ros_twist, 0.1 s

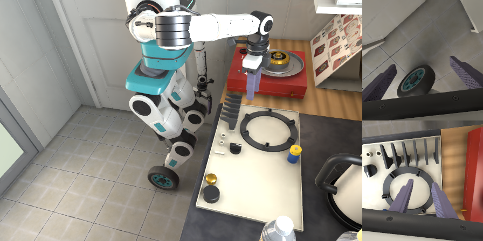R 446 -237 912, 4 0 -100, 24 97 0, 44. L 100 318 288, -2 -6 -100, 88 -48 1, 128. Base. Camera 463 -1016 1512, -27 67 -69, 95 30 -8

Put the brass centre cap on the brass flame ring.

right_twist: {linear: {x: -0.060, y: -0.223, z: -0.043}, angular: {x: 0.01, y: 0.05, z: -0.19}}
right_gripper: {position: 0.044}
left_twist: {linear: {x: 0.000, y: 0.000, z: 0.000}, angular: {x: 0.00, y: 0.00, z: 0.00}}
left_gripper: {position: 0.128}
cmd_vel: {linear: {x: 0.000, y: 0.000}, angular: {z: 0.00}}
